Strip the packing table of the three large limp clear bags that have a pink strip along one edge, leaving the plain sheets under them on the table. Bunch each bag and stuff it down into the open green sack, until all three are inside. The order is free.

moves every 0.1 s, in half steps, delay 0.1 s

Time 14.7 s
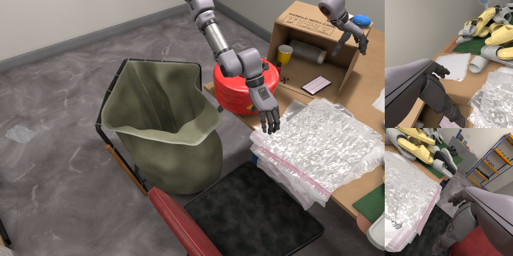C546 R570708466500600500559500419096t515488623i526605624m505606625r484606622l460602603e506619534 L663685540507599487400507493096t515512623i526395624m505394625r484394622l460398603e598626619

hold
B500497498
B500489495
B500478489
B499467483
B499457478
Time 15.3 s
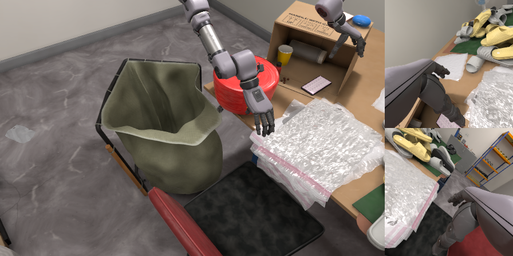C546 R560708460501600500557500418096t515488623i526605624m505606625r484606622l460602603e498619531 L655685532507599486400507496096t515512623i526395624m505394625r484394622l460398603e592626613

B498448474
B498441470
B497435467
B497433465
B497430464
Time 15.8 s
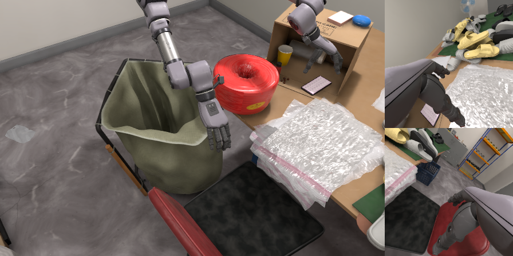C546 R516708441501600500547500412096t515488623i526605624m505606625r484606622l460602603e462619518 L619685502506599486400507507096t515512623i526395624m505394625r484394622l460398603e564626589

B497431464
B497432465
B497435467
B498440469
B498447473
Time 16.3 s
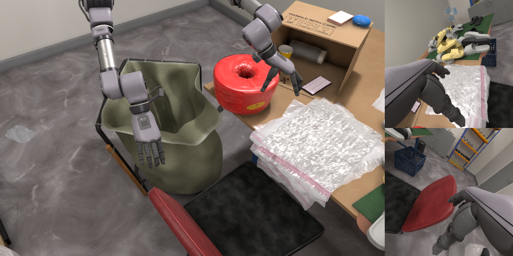C546 R465708426501600500536500407096t515488623i526605624m505606625r484606622l460602603e421619509 L574685473504599485402506519096t515512623i526395624m505394625r484394622l460398603e531626567

B499456477
B499466482
B499477487
B500487493
hold
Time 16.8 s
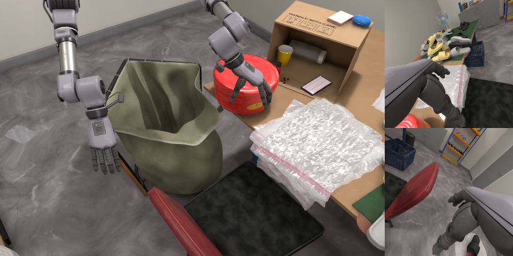C546 R440708421501600500530500405096t515488623i526605624m505606625r484606622l460602603e401619506 L551685462503599485403506525096t515512623i526395624m505394625r484394622l460398603e515626557

hold
hold
hold
hold
hold
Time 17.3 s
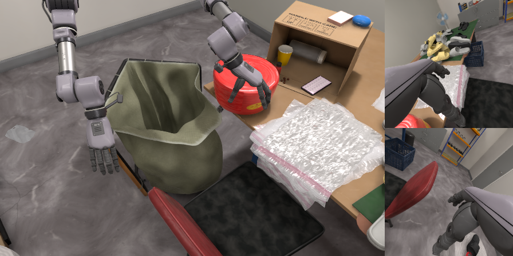C546 R441708421501600500530500405096t515488623i526605624m505606625r484606622l460602603e402619506 L552685462503599485403507525096t515512623i526395624m505394625r484394622l460398603e515626557

hold
R497496497 L506498499500500498500t500497501i500503501m500503500r500503500l500502501
R495490495 L516496497497502495500t500493502m500502500r500505500l501503502
R492482490 L527490492495504489500t500499500i500501500m500501500r500501500l500501500
R488476484500500498500 L537488490495506485500t500498500i500502500m500503500r500502500l500502501
R485466477 L548482485491508479500t500491502i500505501
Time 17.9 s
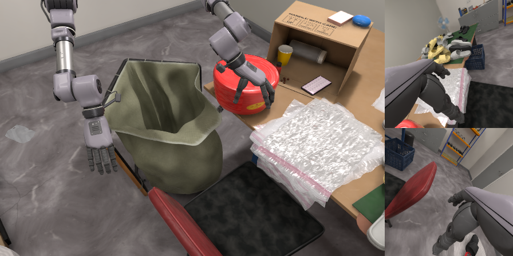C546 R439705419501600500530500405096t515488623i526605624m505606625r484606622l460602603e400619506 L557684460509598482405514527096t515508624i526397625m505396625r484397622l461402605e517626558

R480456474497500497500 L562476484489508476500t500499500i500502500
R478450472497498497500 L568472483488510472500t500501500r500501500
R476446473 L571470480487514468500
R476440473497498497500 L569468481489516468500i500499500
R476438476497496497500 L565464480489518470500
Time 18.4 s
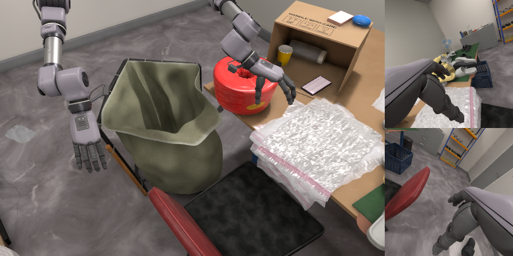C546 R434691411504600498531497405096t515488623i526605624m505606625r484606622l460602603e394619506 L576676455531590470415540534094t515508624i525399625m505399625r484399622l461403606e523625558

R477438480499496496500 L562462482489518470500
R482436481499494496500 L559464481491520469500
R482434485497494497500 L555464482493522469500
R484436491498492498500 L550464483494522471500
R484438493498492498500 L546466486496524472500
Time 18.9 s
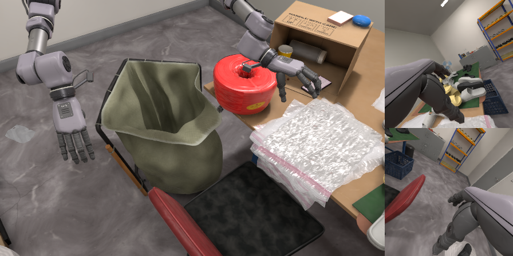C546 R428675407506600496536494407096t515488623i526605624m505606625r484606622l460602603e386618505 L591666450547577457437563545094t515508624i525399625m505399625r484399622l461403606e531623559

R489444494498492498500 L540468487498524472500
R491452498500494498500 L539470490500526473500
R494462499500496498500 L535472490501526475500
R496474499500496498500 L533474493503528475500
R498484498 L527480494505528476500
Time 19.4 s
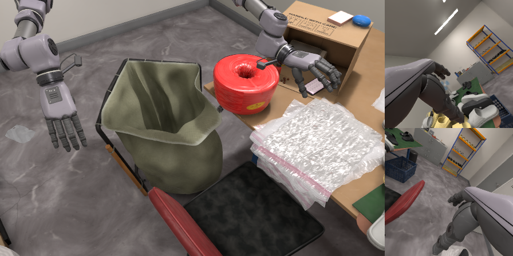C546 R426663407508600495541492409096t515488623i526605624m505606625r484606622l460602603e382617505 L601658446552565445466575557094t515508624i525399625m505399625r484399622l461403606e539620560

L527484500509528477500
R500496500 L525488503512528479500
L524494505512528479500
L520498506511524483500
L516502507510518488500
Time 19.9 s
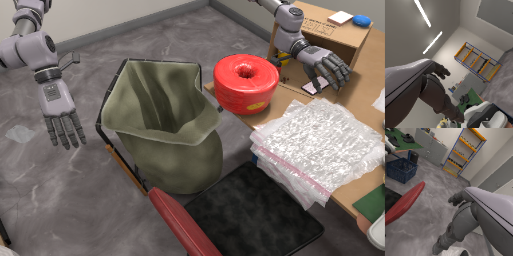C546 R426662407508600495542492409096t515488623i526605624m505606625r484606622l460602603e381616505 L607655447550561439495572569094t515508624i525399625m505399625r484399622l461403606e548616562

L511500506508514492500e500500498
L510498506509510494500
L506500507507510494500
L508500508509508494500
L512500510511510494500
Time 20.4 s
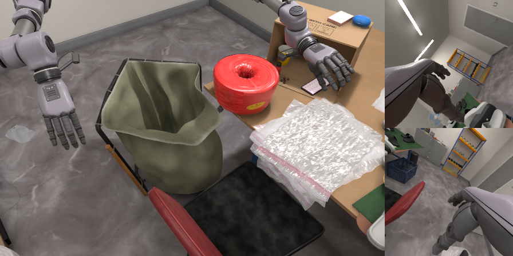C546 R426662407509600495542492409096t515488623i526605624m505606625r484606622l460602603e381616505 L610655449547563438507567574094t515508624i525399625m505399625r484399622l461403606e549616562

L513506514514516491500
L524510524520522487500
L525512531524524489500
L527514537528522490500
L528516545530520489500
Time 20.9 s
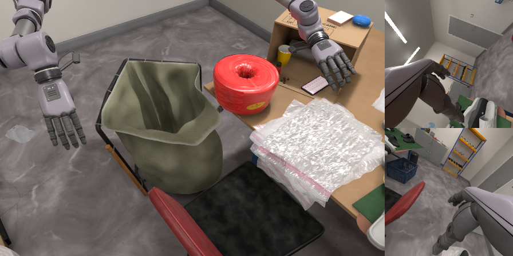C546 R426662407508600495542492409096t515488623i526605624m505606625r484606622l460602603e381616505 L615658455543570443527550582094t515508624i525399625m505399625r484399622l461403606e555612564

L531516549531520491500
L534516554531518493500
L534514554532516495500
L530514555532512495500
L528512551530510496500
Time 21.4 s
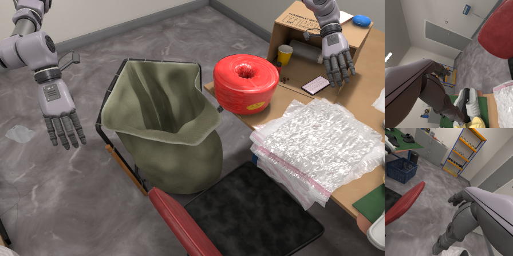C546 R426662407508600495542492409096t515488623i526605624m505606625r484606622l460602603e381616505 L623663469540581458543524587094t515508624i525399625m505399625r484399622l461403606e562607566

L524510546524508497500
L520508537518506498500
L514506526514504499500
L510504516510504498500
hold
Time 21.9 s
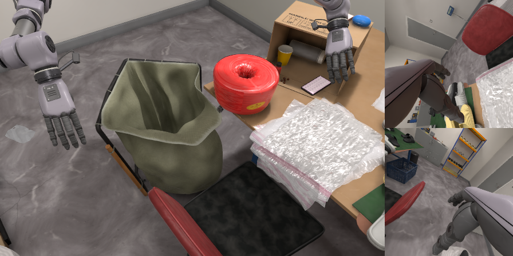C546 R426662407508600495542492409096t515488623i526605624m505606625r484606622l460602603e381616505 L628665478540586469548510587094t515508624i525399625m505399625r484399622l461403606e565604567

hold
hold
R500502500
R500506500 L500504500
R500512500e500512500 L500512500e500512500
R500522500e500524500 L500522500e500524500
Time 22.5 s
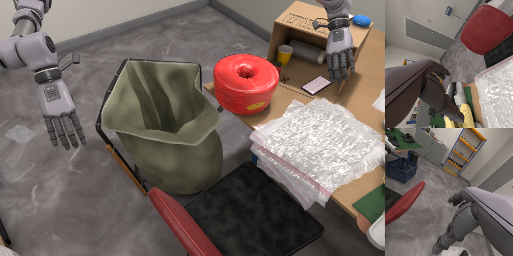C546 R426663407508600495542492409096t515488623i526605624m505606625r484606622l460602603e381617505 L628665479540586469548509587094t515508624i525399625m505399625r484399622l461403606e565605566

R500530500e500534500 L500532500e500534502
R500538500e500540500 L500538500e500540502
R500544500e500544500 L500544500e500544500
R500552500e502546502 L500552500e499544496
R500556500e502546502 L500556500e498544492
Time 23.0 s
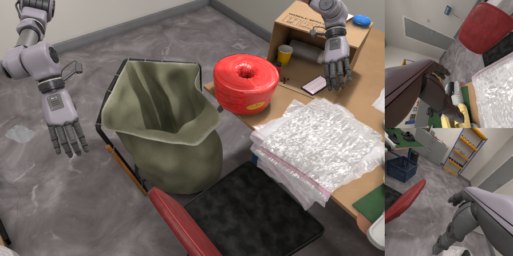C546 R426673407508600495542492409096t515488623i526605624m505606625r484606622l460602603e382627505 L628675479540586469548509587094t515508624i525399625m505399625r484399622l461403606e565615566

R500550500e502546502 L500550500e499544496
R500544500e500544500 L500542500e500544500
R500542500e500544500 L500542500e500544502
R500544500e500544500 L500544500e500542500
R500544500e500544500 L500546500e500544498
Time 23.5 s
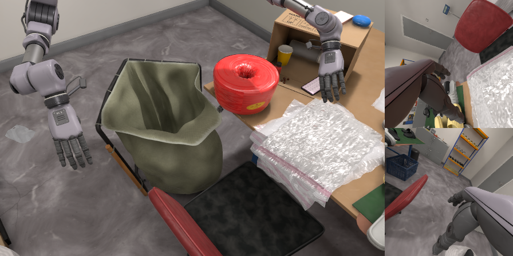C546 R426685407508600495542492409096t515488623i526605624m505606625r484606622l460602603e382639505 L628688479540586469548509587094t515508624i525399625m505399625r484399622l461403606e564627565

R500542500e500544500 L500542500e500544500
R500542500e500544500 L500542500e500544500
R500544500e500544500 L500542500e500544502
R500546500e500544500 L500544500e500544500
R500544500e500544500 L500544500e500544500
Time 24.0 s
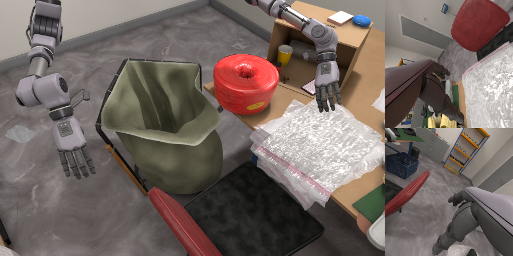C546 R426697407508600495542492409096t515488623i526605624m505606625r484606622l460602603e382650505 L628699479540586469548509587094t515508624i525399625m505399625r484399622l461403606e564638565

R500540500e500544500 L500542500e500544500
R500540500e500542500 L500542500e500542500
R500542500e500542500 L500542500e500542500
R500544500e500542500 L500542500e500542500
R500544500e500544500 L500544500e500542500
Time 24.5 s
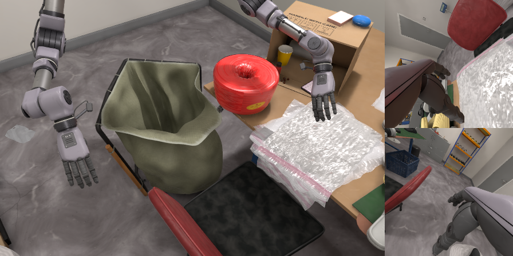C546 R426708407508600495542492409096t515488623i526605624m505606625r484606622l460602603e382662505 L628710479540586469548509587094t515508624i525399625m505399625r484399622l461403606e564649565

R500540500e500544500 L500542500e500542502
R500542500e500544500 L500542500e500544500
R500544500e500544500 L500542500e500544500
R500544500e500544500 L500544500e500542500
R500544500e500544500 L500544500e500544500
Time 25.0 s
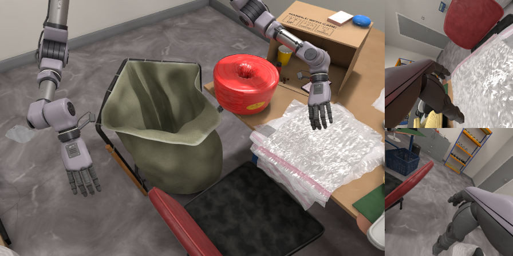C546 R426719407508600495542492409096t515488623i526605624m505606625r484606622l460602603e382673505 L628722479540586469548509587094t515508624i525399625m505399625r484399622l461403606e564661565

R500544500e500544500 L500544500e500544500
R500542500e500544500 L500542500e500544502
R500540500e500544500 L500542500e500544502
R500538500e498544500 L500538500e501544504
R500534500e498544500 L500532500e502544508
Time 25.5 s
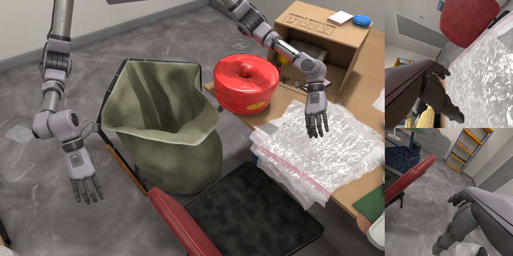C546 R426730407508600495542492409096t515488623i526605624m505606625r484606622l460602603e382684505 L628733479540586469548509587094t515508624i525399625m505399625r484399622l461403606e565672566

R500524500e498532500 L500524500e501532506
R500514500e500518500 L500516502e500518502
hold
hold
L500502500
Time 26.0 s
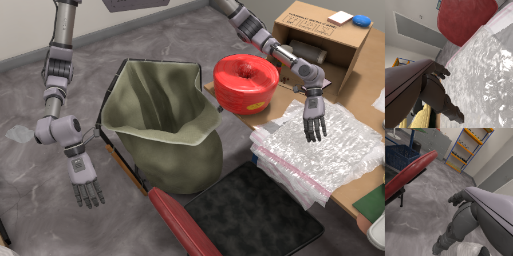C546 R426734407508600495541492409096t515488623i526605624m505606625r484606622l460602603e381689505 L628737479540586469548509587094t515508624i525399625m505399625r484399622l461403606e565677567

L498510500500498500500
L496516501
L494526501502498500500
L496530501502496500500
L498530500
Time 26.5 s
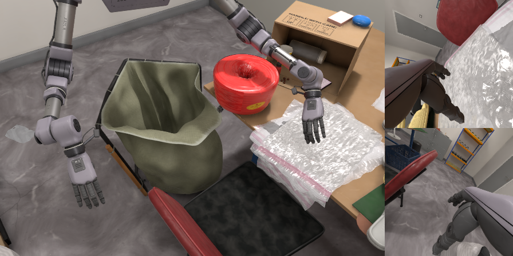C546 R426735407508600495542492409096t515488623i526605624m505606625r484606622l460602603e381689505 L627741479541586470547508588094t515508624i525399625m505399625r484399622l461403606e563678565

L498528500
L498524500
L500520500
L500514500
L500510500
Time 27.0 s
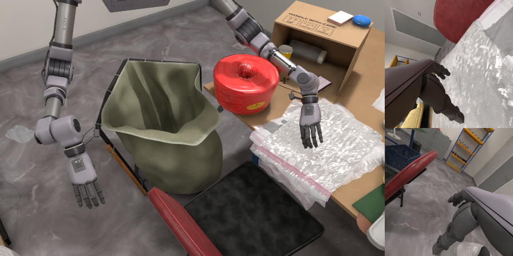C546 R426735407508600495541492409096t515488623i526605624m505606625r484606622l460602603e381689505 L627747479541586471546508588094t514508624i525399625m505399625r484399622l461403606e562677562

hold
hold
Lt503499500
hold
Lt503498501
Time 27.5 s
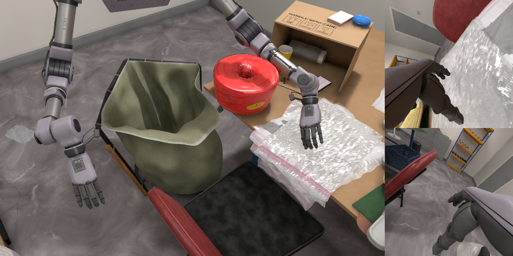C546 R426735407508600495542492409096t515488623i526605624m505606625r484606622l460602603e381689505 L627747479542586471546507589095t513508624i525399625m505399625r484399622l461403606e562677561

hold
Lt504498501
Lt504498501
hold
hold
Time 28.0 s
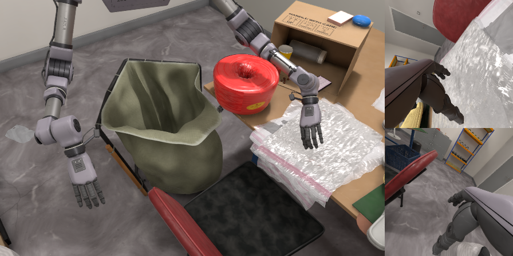C546 R426735407508600495542492409096t515488623i526605624m505606625r484606622l460602603e381689505 L627747479542586471546507589094t514508624i525399625m505399625r484399622l461403606e562677561

Lt504498501
hold
Lt504497501
Lt503498500i500502500m500502500r500502500l500501501
L497506503t501498500i500501500m500501500r500504500
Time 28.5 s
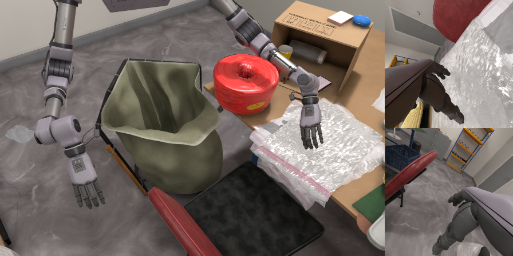C546 R426735406508600495542492409096t515488623i526605624m505606625r484606622l460602603e381689505 L627747479542586471546507589094t514508624i525399625m505399625r484399622l461403606e562677561

L497504503t501487503i499508502m500504501r501506500l501503502
Lt501472503i499515502m500508500r501506500l501504502
L496502501t502462501i499520502m500511500
L496504501497502503500t503468500
Lt503479497i499511500m500506500r500503500l500502501
